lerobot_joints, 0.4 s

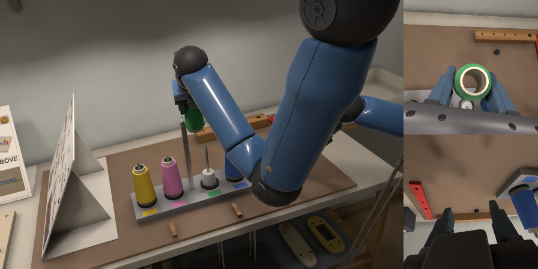R joints -43 -18 124 -22 -75 -144, 393 -38 119, 61 7 -79, -11 99 0, 60. L joints 3 12 119 17 -96 159, 582 175 258, 56 -26 -78, -43 -90 0, 49. Torso joints 733. Base. Camera -212 606 694, 75 -43 -51, -54 -83 -10
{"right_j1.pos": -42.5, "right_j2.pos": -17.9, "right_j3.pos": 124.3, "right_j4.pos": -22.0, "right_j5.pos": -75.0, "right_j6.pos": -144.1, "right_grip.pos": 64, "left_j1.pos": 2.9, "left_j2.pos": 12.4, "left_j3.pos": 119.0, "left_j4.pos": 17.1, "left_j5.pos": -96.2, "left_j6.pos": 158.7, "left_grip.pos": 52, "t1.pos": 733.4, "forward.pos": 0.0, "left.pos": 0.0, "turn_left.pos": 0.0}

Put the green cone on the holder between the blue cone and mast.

{"right_j1.pos": -42.4, "right_j2.pos": -17.9, "right_j3.pos": 124.2, "right_j4.pos": -22.0, "right_j5.pos": -74.9, "right_j6.pos": -144.2, "right_grip.pos": 64, "left_j1.pos": 5.0, "left_j2.pos": 2.9, "left_j3.pos": 129.0, "left_j4.pos": 18.1, "left_j5.pos": -97.6, "left_j6.pos": 157.9, "left_grip.pos": 42, "t1.pos": 733.5, "forward.pos": 0.0, "left.pos": 0.2, "turn_left.pos": 0.0}
